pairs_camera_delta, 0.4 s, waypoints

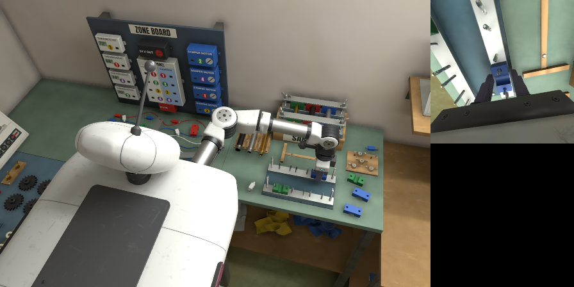R 404 118 1361, 8 64 77, 29 -75 60, 38. Base. Camera 2034, -8 -64 -76

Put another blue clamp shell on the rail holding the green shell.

position x=-14 y=-32 z=-39 rotation rx=+0.0 ry=-0.1 rz=-0.2 grip=-1
